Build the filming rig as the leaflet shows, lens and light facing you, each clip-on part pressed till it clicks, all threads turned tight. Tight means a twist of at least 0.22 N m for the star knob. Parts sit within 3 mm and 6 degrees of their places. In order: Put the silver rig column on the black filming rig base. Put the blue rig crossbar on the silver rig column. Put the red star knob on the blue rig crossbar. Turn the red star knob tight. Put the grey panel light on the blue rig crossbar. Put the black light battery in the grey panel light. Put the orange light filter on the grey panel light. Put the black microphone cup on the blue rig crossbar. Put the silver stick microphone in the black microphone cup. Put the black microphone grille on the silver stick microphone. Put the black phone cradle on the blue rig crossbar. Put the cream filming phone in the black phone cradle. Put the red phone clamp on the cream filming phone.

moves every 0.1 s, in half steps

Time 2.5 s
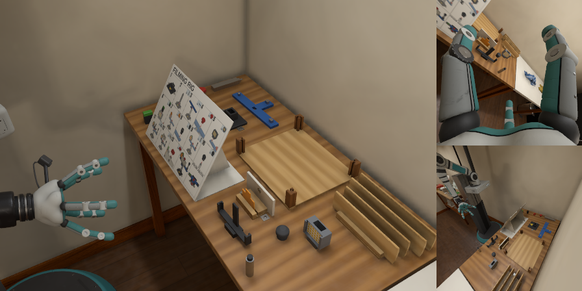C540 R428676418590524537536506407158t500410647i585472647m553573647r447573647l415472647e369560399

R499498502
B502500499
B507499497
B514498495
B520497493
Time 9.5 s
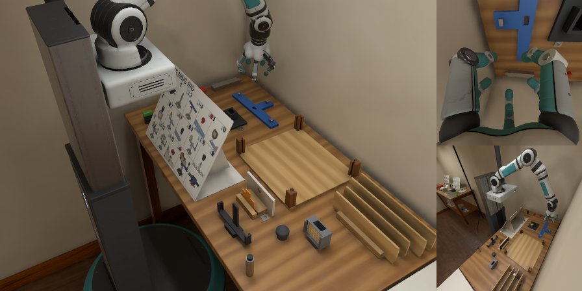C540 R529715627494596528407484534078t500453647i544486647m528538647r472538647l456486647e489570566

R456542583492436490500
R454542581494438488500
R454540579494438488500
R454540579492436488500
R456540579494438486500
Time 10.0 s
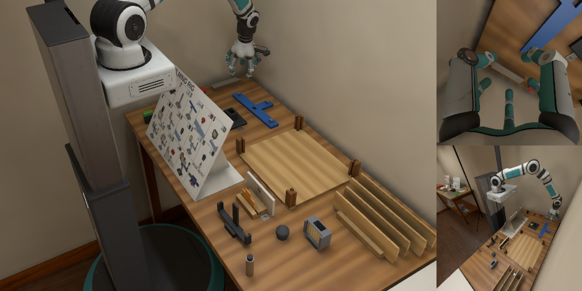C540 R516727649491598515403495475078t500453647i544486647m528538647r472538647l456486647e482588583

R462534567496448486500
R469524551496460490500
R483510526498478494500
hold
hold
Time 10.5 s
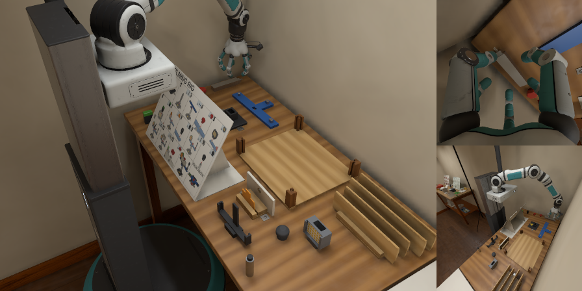C540 R511732659494599510412500452078t500453647i544486647m528538647r472538647l456486647e477598590

hold
R500498498
hold
Rt500488500i489503501m501502500r499502500l511503501
hold
Rt500491499i489504500l511504500
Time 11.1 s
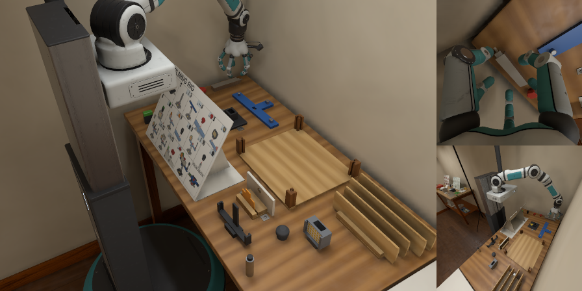C540 R511732659494599510412500452087t500443647i536488648m528539647r472539647l464488648e477598589

Rt500497499i491503499l509503499
hold
Ri497501499
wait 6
R498496496
hold
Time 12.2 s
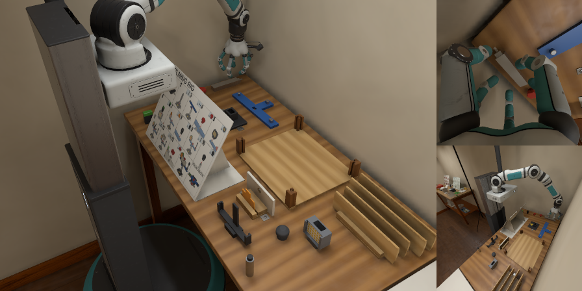C540 R511732659494599510412500452089t500441646i529491647m529540647r471540647l471491647e477598589

R500496496
hold
hold
R494520506
R492544516
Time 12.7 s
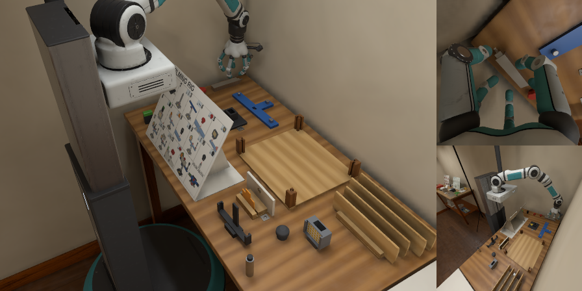C540 R511735660494599510412500452089t500441646i529491647m529540647r471540647l471491647e477599590

R490556518500502500500
R492550516
R494534508
R498516502
R498518500
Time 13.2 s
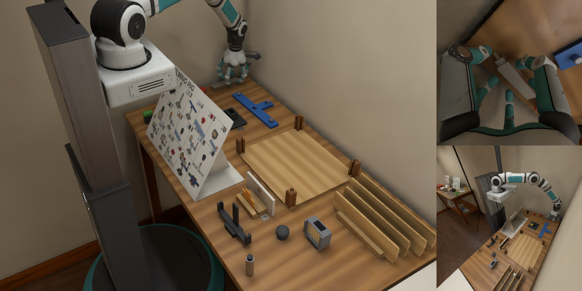C540 R510745663494599510412500453089t500441646i529491647m529540647r471540647l471491647e476613592

R498526500502500500500
R498520498
hold
hold
hold
Ri494502501l506502501
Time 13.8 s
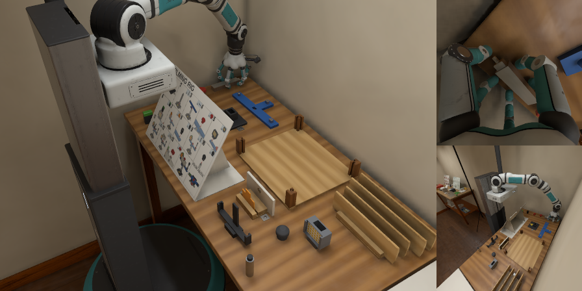C540 R510749663494599511412500453089t500441646i529491647m529540647r471540647l471491647e476617592

hold
Ri494502501l506502501
Ri494502500l506502500
Ri494502500l506502500
Ri494502500l506502500
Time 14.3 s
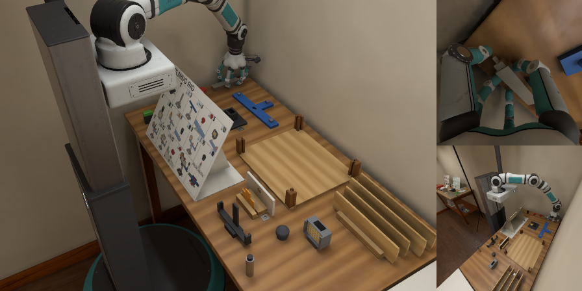C540 R510749663494599511412500453089t500441646i522493648m529540647r471540647l478493649e476617592

Ri494502500l506502500
Rl506501500
Ri494501500
R498500496i493500500l507501499
Rl509501498
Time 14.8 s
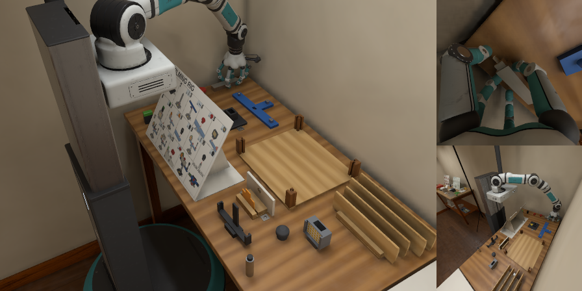C540 R510748663494599511412500453089t500441646i521494651m529540647r471540647l478494651e476616592

Ri490500498
R498500496
R496488494
R494474492
R492454488
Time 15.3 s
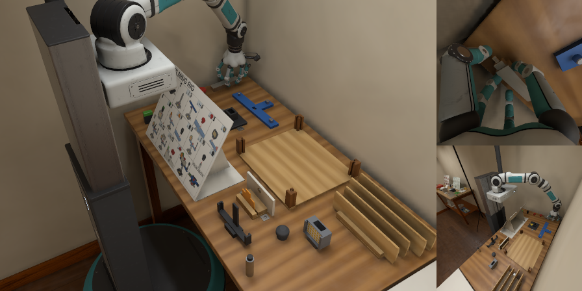C540 R509745662494599511412500453089t500441646i520493652m529540647r471540647l478493652e476613592

R489442480
R483438474498500498500
R475438469494500498500
R467442465494500498500
R461450463494500498500
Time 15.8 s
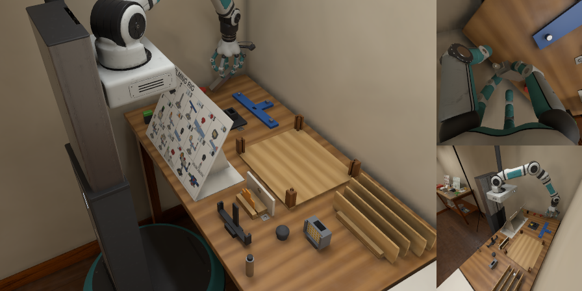C540 R502729655496600508412500453089t500441646i520493652m529540647r471540647l478493652e473592590

R457458463492500496500
R455464463492500496500
R451472461492500498500
R449480463492500498500
R449488465494500498500
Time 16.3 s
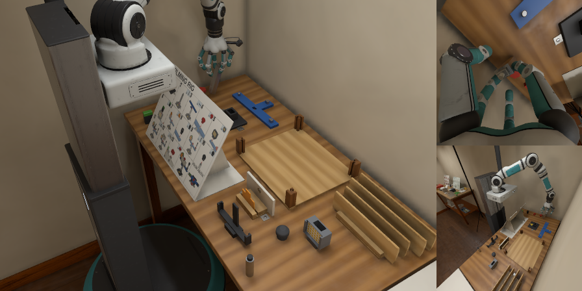C540 R490722645499600501412500453089t500441646i520493652m529540647r471540647l478493652e466578589

R455494469496500498500
R473498481
R490498492
hold
hold
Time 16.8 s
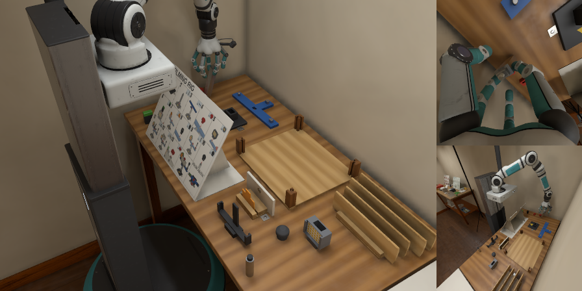C540 R485722642500600500412500453089t500441646i520493652m529540647r471540647l478493652e462575589

R500496498t500502500i487505494m499498500r501498500l513504494
R500494498t500505500m497496500r503496500
Rt500505500m497496500r503496500
R500494498t500505500m497496500r503496500
R500494498t500505500m497496500r503496500
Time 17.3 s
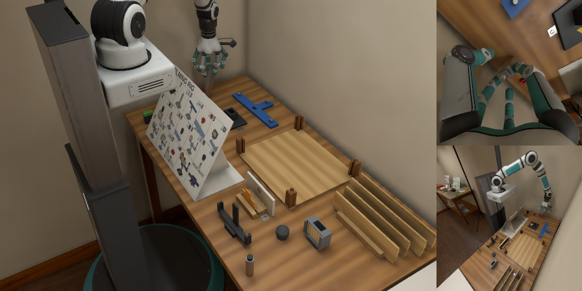C540 R485722642500600500412500453077t500447647i520496652m525535647r475535647l479496652e462575589

R500490498502500500500t500505500m497495500r503496500
R500472494506498498500t500505500m497496500r503496500
R502454484512498494500t500505500m497496500r503496500
R511450458520498489500t500505500m497496500r503496500
R520454431522498489500t500505500m497496500r503496500
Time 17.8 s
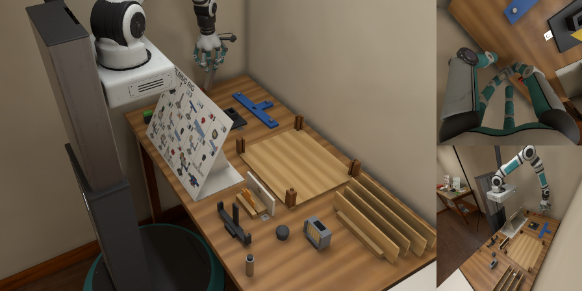C540 R487713636505599511413510452062t500455647i520496652m521529647r479529647l479496651e462565583

R528460417516498490500t500505500m497496500r503496500
R530464413508498492500t500505500m497496500r503495500
R530468411502498496500t500505500m497496500r503495500
R532470409498498498500t500505500m497495500r503495500
R534476407494500500500t500505500m497495500r504496500
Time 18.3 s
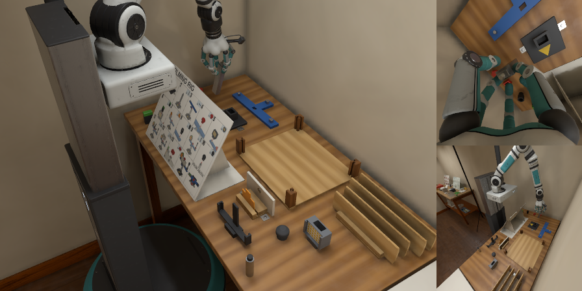C540 R496704613510598516414517451047t500463647i520496652m517523647r483523647l479496651e465551568

R534482407488502504500t500505500m497495500r504496500
R534492409482504508500t500505500m496495500r504495500
R532504415480504513500t500505500m496495500r503495500
R520524443484502512500t500505500m496495500r503495500
R507536476488500508500t500505500m496495499r503495499
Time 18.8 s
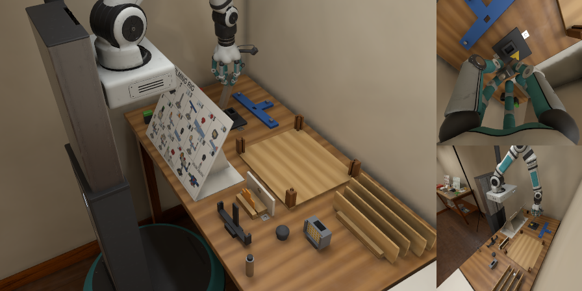C540 R503707593501600502412502452030t500471647i520496652m512516647r488516647l479496651e473550561

R500526494492500504500t500505500m496495499r504495499
Rt500499500m496495500r503495500
Rt500499500m497496500r503496500
Rm497496500r503496500
R500498498m497495500r504495500
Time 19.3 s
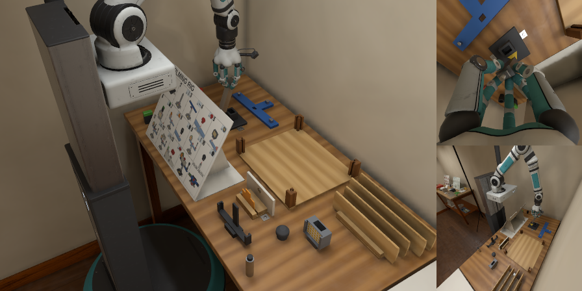C540 R503709593500600500412500452020t500471647i520496652m507510647r492510647l479497651e475553563

Rm497495500
Rm495494501r504495501
Rt500505498i482503491m493492498r508491498l518502492
Rt500517492i465509478m485481482r515481482l534507479
Rt500510498i471508482m492491490r509490490l529506483
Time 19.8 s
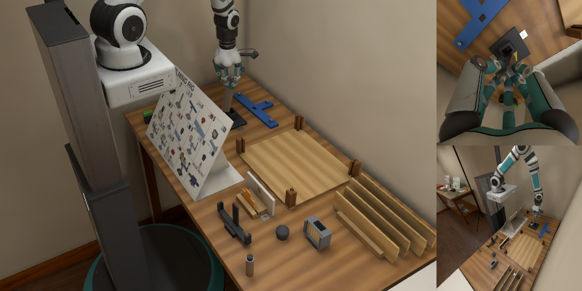C540 R503709593500600500412500452012t500473646i519495651m506505648r494505648l479496651e475553563

Rt500510502i483504492m502508501r498506501l518503492
Ri488501495m502508503l512501496
Rm501505502r499503501l512499496
Rt500506499i487498495m500503501r500502500l513498495
Rm500501500
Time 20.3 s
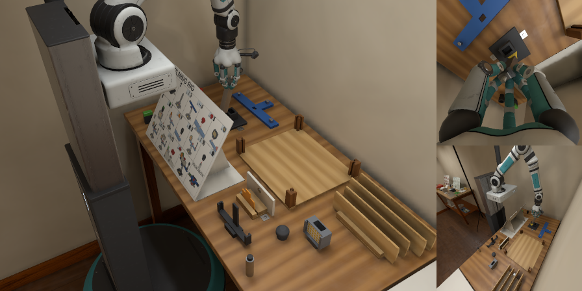C540 R503709593500600500412500452019t500477650i520498651m508513650r493511650l479499651e475553563

Rr499503500
hold
hold
hold
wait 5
R500498496506498490500t500509496i488499495m495490498r504492497l512499495
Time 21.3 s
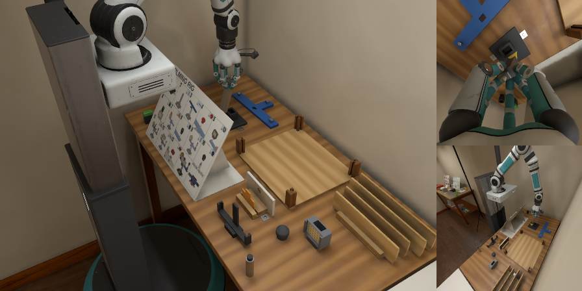C540 R503709593501600500412501452021t500477650i520498651m508513650r492514649l479499651e475553563

R498498496509496480500m494489498r506489499
R496496496510496482500r506490500
R498496498508498488500t500515493i479502490m491487490r509488493l521501490
R500498498504498490500t500527485i463507475m480473475r517476475l538506476
R498498498502498494500t500537475i451512458m473463457r524467457l550510459
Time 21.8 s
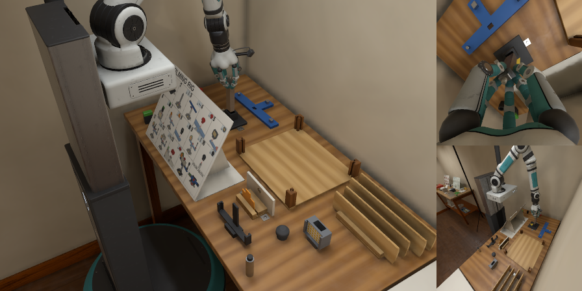C540 R503709593514599507415516450012t500478650i519499650m505508650r494508649l479498651e472551563

R498498498504500496500t500539471i449512452m472461453r525465453l552510453
R498498498504500494500t500539472i449511454m473462455r525466457
Ri450510454r525466459l552509454
R498496496502500496500t500538473
R500498496502500496500
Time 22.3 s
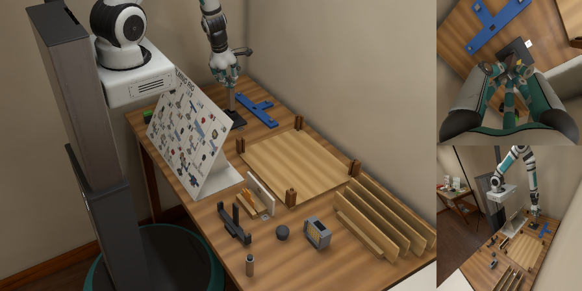C540 R503709593518598509416520450011t500479649i518500650m505508649r494508648l480499650e472551563

R500498496502500496500
R498498496502500494500
hold
R498498498504498494500
R500498496504498494500
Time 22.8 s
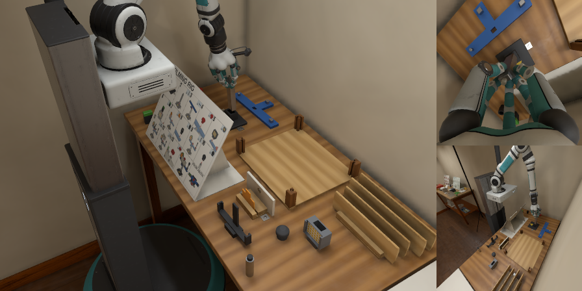C540 R503709593522597510417524450011t500479649i518500650m505508649r494508648l480499650e471551564

R498498496504498492500i450509455m475462456
R498498498506500492500
R498498498
hold
Ri449508455
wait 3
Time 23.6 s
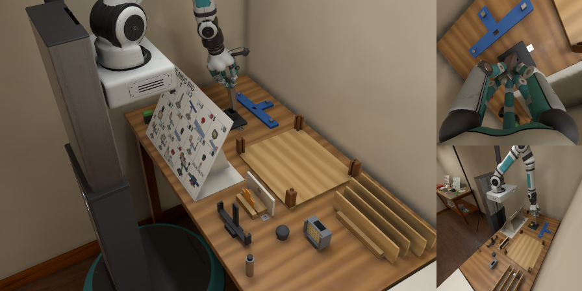C540 R503709593525596513418528450011t500479649i518499650m505508649r494508648l480499650e470551564

hold
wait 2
R500498496498498504500
R502498498496498508500
R502498498498500508500i449507454r524466459l552509453
R500498498500500506500
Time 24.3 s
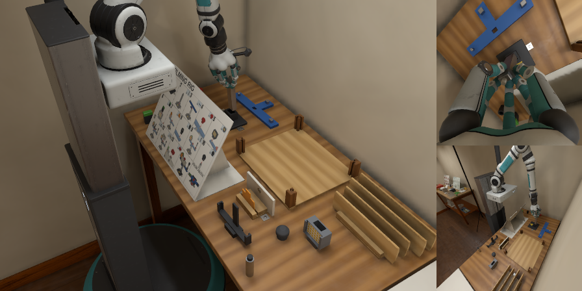C540 R503709593521597511417523449011t500478649i518499650m505508649r494508648l480499650e471551563

R500498498498500504500
R500498498498500504500
R500498498
R500496498500500504500
R500496498498500504500
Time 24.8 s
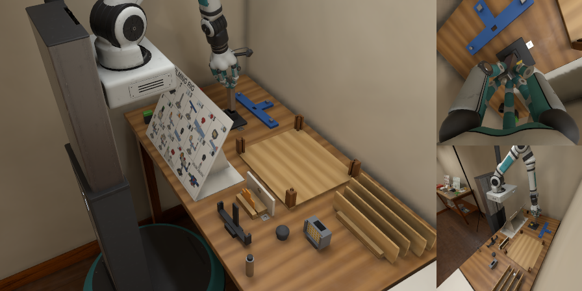C540 R503709593518598511416521449011t500478649i518499650m505508649r494508648l480499650e472551563

R500498498498500504500i449507454m476462457
hold
hold
R500496496
hold
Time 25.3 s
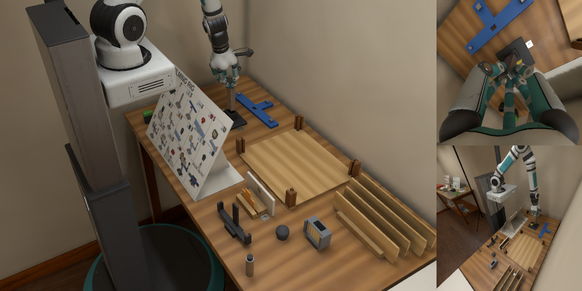C540 R504709593516598510416519449011t500478649i518499650m505508649r494508648l480499650e472551563

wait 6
Ri448506454m476462459r524467460
R498500496
R498504496
R498508496
R500508498
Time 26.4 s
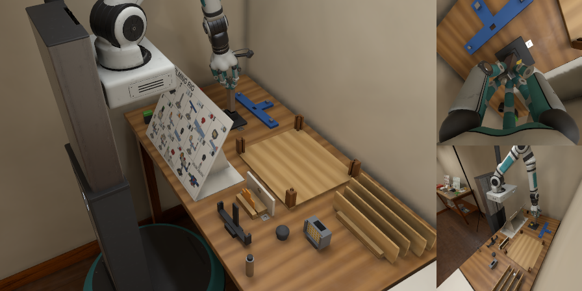C540 R503711593516598510416519449011t500478649i518499650m505508649r494508648l480499650e473552563

R500508498
R498510496
R498510496500500500500
R498508498
R498508498
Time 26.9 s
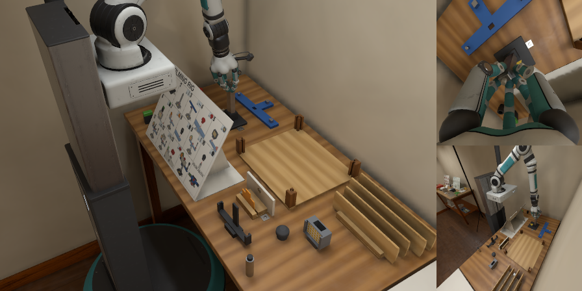C540 R503714593516598509416518449011t500478649i518499650m505508649r494508648l480499650e475554565

R498510496
R498510496
R500510496
R498510496i448505454m477463460r523467461l553509452
R498510496
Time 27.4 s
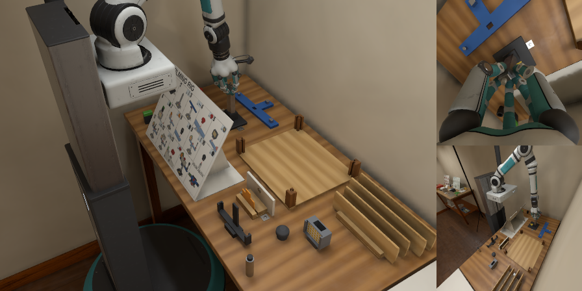C540 R503717593515598509416518449011t500478649i518499650m505508649r494507648l480499650e476557567

R498508496
R498508496
R498510496
R498510496
R498510496
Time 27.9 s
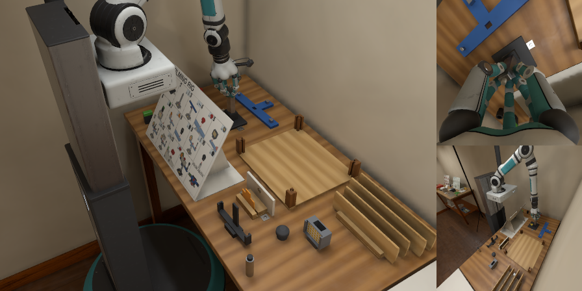C540 R503719593516598509416518449011t500478649i518498650m505508649r495507648l480499650e477559568

R498512496
R498518496
R498522496i450512454m473462455r524467459l552510454
R500500498
hold
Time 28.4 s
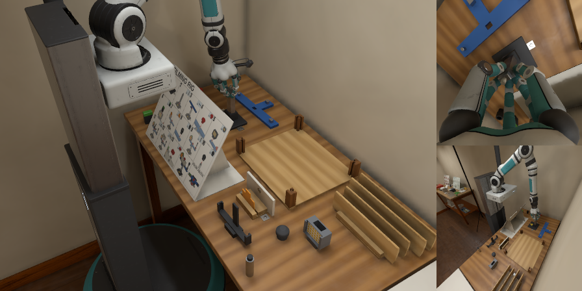C540 R503720593516598510416519449011t500478649i518499650m505507649r495507647l480498650e477559568

hold
hold
hold
hold
R498498496t500529483i461509471m479470471r519474473l541508471
Rt500509496i487503494m493490494r506491494l514503494
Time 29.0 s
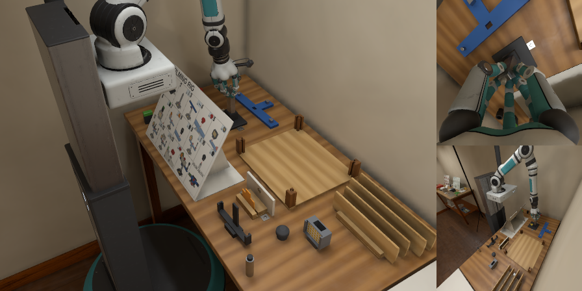C540 R503720593516598510416519449011t500478649i519499650m505508649r494508647l479499650e477559568

R498496496t500499500i501500500m500500499r500501500l501500500
Rm500500499l500499500
Rt500500499m500500498r500500499l500500499
Rt500500499i499500499m500500498r500500499l500500499
Rt500498499i502499499m501502499r499502499l498499499
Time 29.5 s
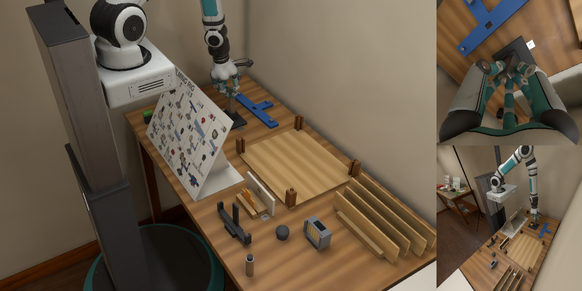C540 R503719593516598510416519449017t500475649i521498651m507510649r493509648l477498651e477559568

Rt500496498i505496497m504505498r496506499l496497497
Rt500495497i506494496m507510498r493510499l496494495
Rt500494498i506494497m509512499r492512500l496495497
Rt500493499i507495499m509512500r492511500l494495499
Rt500494500i506497500m507509500r493509500l494497500
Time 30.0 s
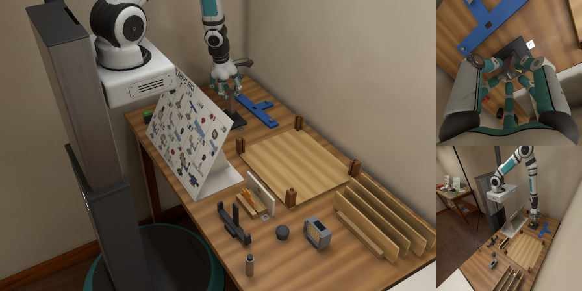C540 R503719593516598510416519449044t500466647i529491646m516523647r484522646l471491647e477559568

Rt500497500l496498500
Rt500500501i502499500
R498492498t500502500
R498484498t500503500
R500478496
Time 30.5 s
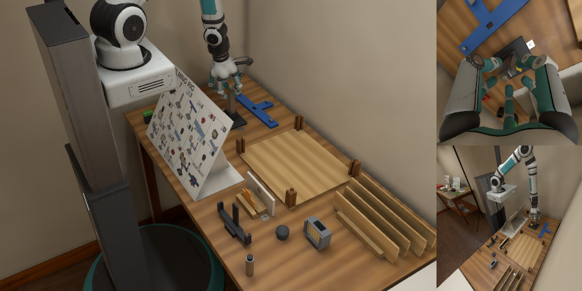C540 R503717593516598510416519449050t500467647i531490647m519527646r480526646l468490647e476558567

R500478496
R500478496
R498480498
R498482498
R498486498
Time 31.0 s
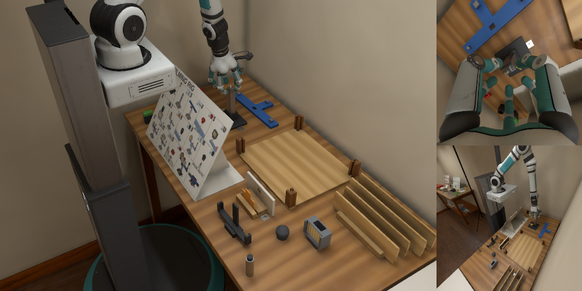C540 R503712593517598510416519449050t500467647i531490647m519527646r480526646l468490647e474553564

hold
R500496496
R500498496
hold
hold
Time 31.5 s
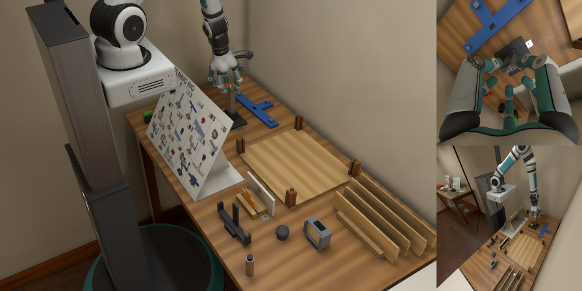C540 R503711593516598510416519449050t500467647i531490647m519527646r480526646l468490647e474553564

Rt500499500
Rt500491503i511496503m505507503r495507503l489496503
Rt500474505i537488504m516521505r485522505l463487504
Rt500457503i561480495m524532503r477533503l439480495
Rt500457498i566479482m527538497r473538497l435479482
Rt500469495i546485479m520528495r480527495l454485479
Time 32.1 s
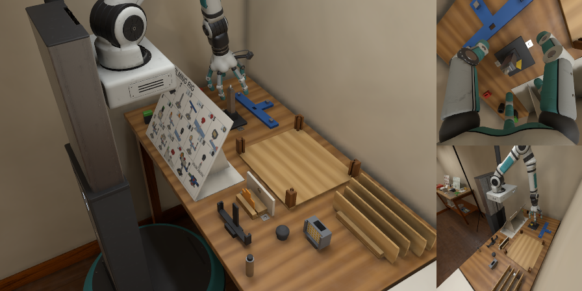C540 R503712593516598510416519449129t500425651i588471646m542557651r458558651l412471646e474553564

hold
Ri510497492l490497492
Rt500498499
Rt500505500i502499498m499499500r501499500
R502494500t500510500m497496500r503496500
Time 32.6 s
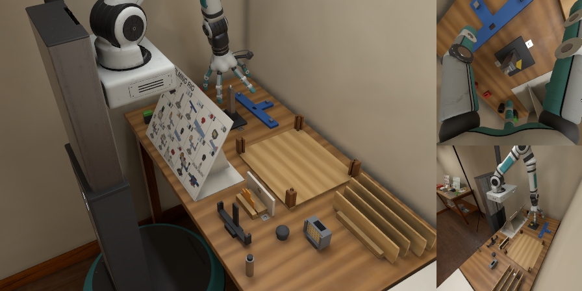C540 R503712593516598510416519449158t500412647i613464629m553573647r448572647l387464629e474553564

R504490504t500512500m495493500r505493500
R508486506500500500500t500509499m494492499r506492499
R510482508t500506499m494492499r506492499
R514474514502500500500t500505500m494492500r506492500
R521468519t500504500m494492500r506492500
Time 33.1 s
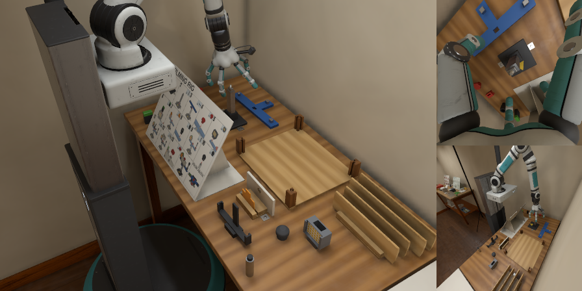C540 R506707596517598510416520449132t500426647i613463629m544560646r457560646l387464629e472550562

R531462531502500500500t500505500m494491500r506491500
R541458545504500500500t500506500m493491500r507491500
R551478555504500502500t500507500m493491500r507491500
R558512560t500507500m493491500r507491500
R547556547502500502500t500508500m493490500r507490500
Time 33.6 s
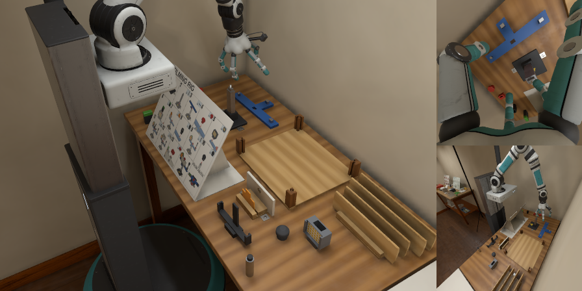C540 R518702609515598512416520450104t500436647i613463629m534547647r466547646l387464629e474553563

R529588527502500502500t500508500m493490500r507490500
R514602514502500504500t500508500m493490500r507490500
R508604506500500504500t500508500m493491500r507491500
R506590502498500504500t500509500m496495500r503496500
R504570502496500506500t500510500m497496500r503496500
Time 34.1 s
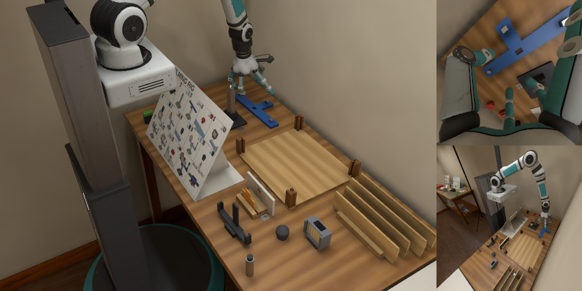C540 R523728615511599511415515449073t500449647i613463629m524534647r476533647l387464629e485575574

R502538500t500511500m498497500r502497500
R498512498
Rt500507498i499500501m495493498r504494498l501500500
Rt500501500i501500500m500499500r500499500l500500499
R500500498500500500500t500502500m500499500r500499500
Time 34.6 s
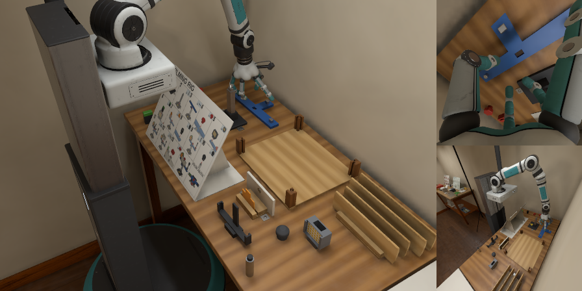C540 R523734615509599510415513449057t500461646i613463629m520528646r479528646l390464632e487580575

R502518502494500504500t500510497i497501502m496494498r504494498l499500499
R504540504490500510500t500501500i499500500m501501500r499501500l496499496
R506552506488500512500t500499501i502499498l496499496
R506552506488500512500i502499498r497504502l496498496
R504546502492500508500i503499497
